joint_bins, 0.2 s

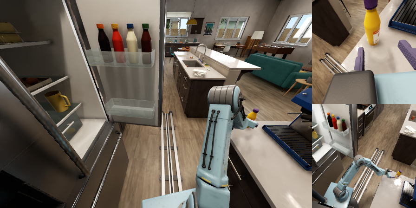R joints 26 43 -34 107 10 -35 32, 463 -539 123, 43 -82 -37, -89 -46 1, 72. Torso joints 541. Base. Head -10 35. Camera 27 169 632, 81 -14 -57, -17 -98 0

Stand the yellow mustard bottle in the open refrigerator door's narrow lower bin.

130 131 129 123 127 130 128 255 128 128 128 128 128 128
